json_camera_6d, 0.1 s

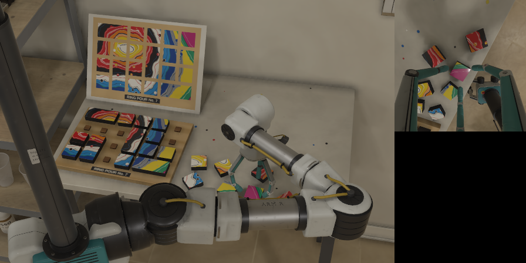R 166 159 1690, 6 71 70, -35 67 -66, 68, tips 0 -40 199, 35 20 199, -35 20 200. Base. Camera 1356, -6 -71 -70
{"arm": {"position": [0.166, 0.159, 1.690], "rotation": [0.937, 0.204, -0.284, -0.346, 0.671, -0.656], "gripper": 0.068, "thumb": [0.000, -0.040, 0.199], "index": [0.035, 0.020, 0.199], "middle": [-0.035, 0.020, 0.200]}, "base": [0.000, 0.000, 0.000]}

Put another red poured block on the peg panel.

{"arm": {"position": [0.166, 0.166, 1.697], "rotation": [0.937, 0.204, -0.285, -0.346, 0.671, -0.656], "gripper": 0.068, "thumb": [0.000, -0.040, 0.199], "index": [0.035, 0.020, 0.199], "middle": [-0.035, 0.021, 0.200]}, "base": [0.000, 0.000, 0.000]}
